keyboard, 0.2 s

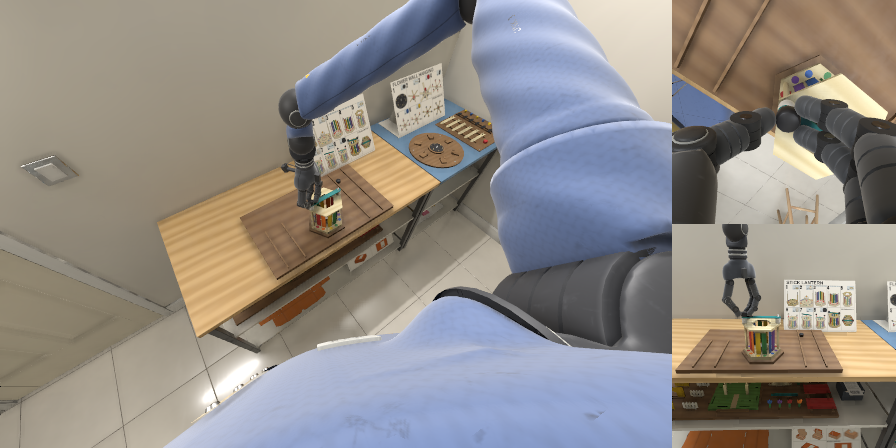R -99 676 570, 0 100 0, 37 0 93, 16, tips 0 -19 177, 15 19 178, -15 20 178. Base. Head -20 55. Camera 887, 0 82 57, 100 0 0

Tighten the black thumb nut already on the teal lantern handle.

> x6 thumb 0 -1 -1 index 0 0 -1 middle 0 -3 0
